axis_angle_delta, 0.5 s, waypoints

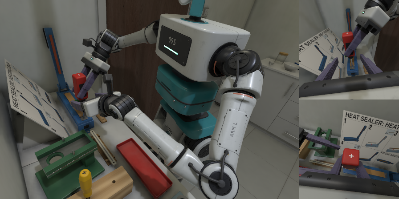R 485 -119 210, 58 21 -79, 34 -94 0, 42. L 460 -66 205, 31 -86 -41, -94 -34 0, 90. Base. Camera 499 519 599, -41 -73 -55, -90 42 12

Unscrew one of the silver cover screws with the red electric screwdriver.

right position: 0.1 0.0 -0.8; gripper: 3.2
left position: 0.0 0.0 0.0; rotation: -0.18 0.20 -0.96 0.1
base: 0.0 0.0 0.0
